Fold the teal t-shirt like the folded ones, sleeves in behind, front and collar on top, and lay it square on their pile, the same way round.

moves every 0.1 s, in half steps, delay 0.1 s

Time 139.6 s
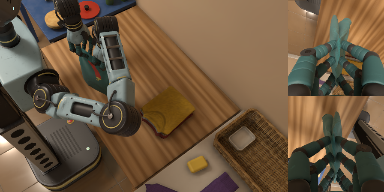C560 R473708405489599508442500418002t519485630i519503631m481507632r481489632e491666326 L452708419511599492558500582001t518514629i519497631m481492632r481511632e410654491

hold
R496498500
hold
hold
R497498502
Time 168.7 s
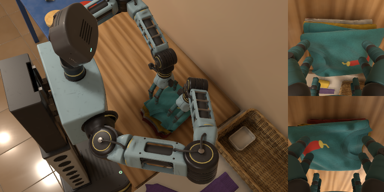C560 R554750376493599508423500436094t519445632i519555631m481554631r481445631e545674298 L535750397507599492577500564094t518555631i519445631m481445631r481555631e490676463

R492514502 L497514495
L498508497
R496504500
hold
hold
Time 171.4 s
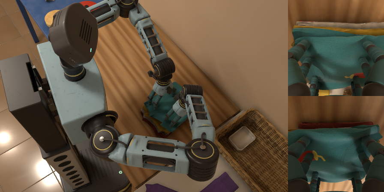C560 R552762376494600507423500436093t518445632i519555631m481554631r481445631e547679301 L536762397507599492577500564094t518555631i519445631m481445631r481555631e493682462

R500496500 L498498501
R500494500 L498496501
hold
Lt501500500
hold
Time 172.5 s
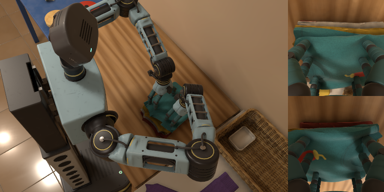C560 R553760376494600507423500436095t518444631i519555631m481555631r481445631e547679301 L535760397507599492577500564093t519555631i519445632m481445631r481555631e492681462

R499444498t500501500 L495444503i500500499r500500501
R499452498 L495452503
R499468498 L497468502
Li500499500
hold
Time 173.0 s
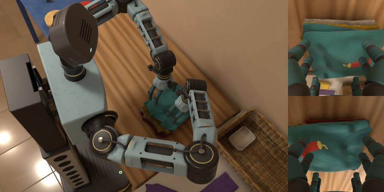C560 R553751376493599508424500435094t518445631i519555631m481555631r481445631e546676298 L535751397507599492577500564093t518555631i519446631m481445631r481555631e491677463

hold
R498500501
R498496501t500493500i500506500m500507500r500494500 L497496502t500506500i500494500m500494500r500506500
R501480497t500489500i500511500m500511500r500489500 L496480505t500511500i500489500m500489500r500511500
R505460493499500498500m500510500 L492460509501500502500
R511444487 L487444517
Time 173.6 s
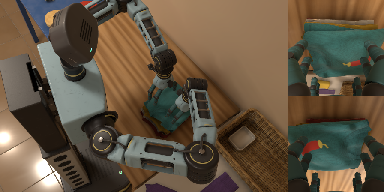C560 R553749376493599508424500435106t518438632i519561631m481561631r481440631e546675298 L535750397507599492577500564106t518561631i519439631m481440631r481561632e490676464

R515436482496500498500 L482436522504500502500
R520434479 L480436525
R523436475496500498500e488476486 L478436529504500502500
R524438474496500498500 L476440530505500504500
R523442473495500496500 L476442530
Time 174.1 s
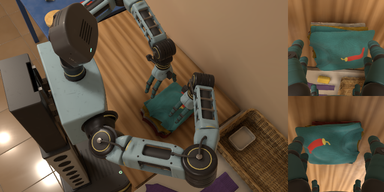C560 R557738372494600507424500435112t518434631i519566631m481566631r481434631e543672294 L532738402506600494577500564112t518566631i519434631m481434631r481566631e486671467

R523446473494500494500 L474446531506500506500
R522450471493500495500 L474450531506500506500
R521454472493500495500 L474454531506500506500
R521458472493500495500 L475458528506500506500
R518464476 L476464526506500506500
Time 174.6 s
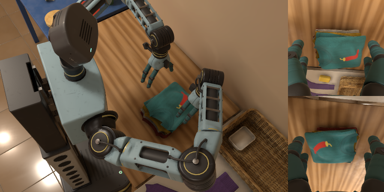C560 R562727366497600503424500435112t518434631i519566631m481566631r481434631e541668291 L527727408503600497577500564112t518566631i519434631m481434631r481566631e480666471

R516470479495500496500 L478470522
R510480485 L486480515504500502500
hold
hold
R499498498
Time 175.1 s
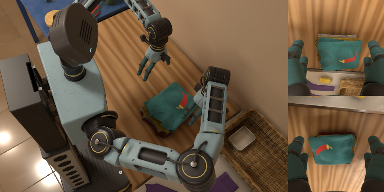C560 R565722362500600500424500435112t518434631i519566631m481566631r481434631e540667290 L524722412500600500577500564112t518566631i519434631m481434631r481566631e477664473

hold
hold
hold
hold
hold
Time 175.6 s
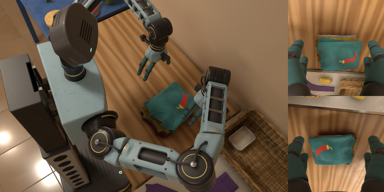C560 R566721362500600500424500435112t518434631i519566631m481566631r481434631e540667290 L524721412500600500577500564112t518566631i519434631m481434631r481566631e477664473

hold
hold
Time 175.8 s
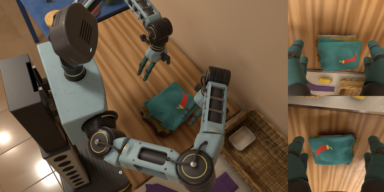C560 R566721362500600500424500435112t518434631i519566631m481566631r481434631e540667290 L524721412500600500577500564112t518566631i519434631m481434631r481566631e477664473

hold
hold
hold
hold
hold
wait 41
done
